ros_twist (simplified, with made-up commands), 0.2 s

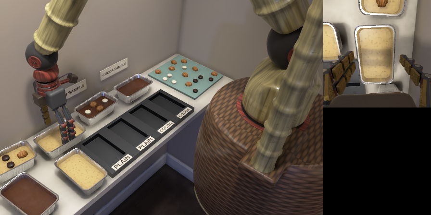R 582 290 77, 0 -1 -100, 100 -3 0, 101. Base. Camera -101 669 796, 45 -62 -64, -77 -63 7

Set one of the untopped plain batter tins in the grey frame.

twist: {linear: {x: -0.014, y: 0.007, z: -0.087}, angular: {x: 0.00, y: 0.00, z: 0.00}}
gripper: {position: 0.101}
cmd_vel: {linear: {x: 0.000, y: 0.000}, angular: {z: 0.00}}
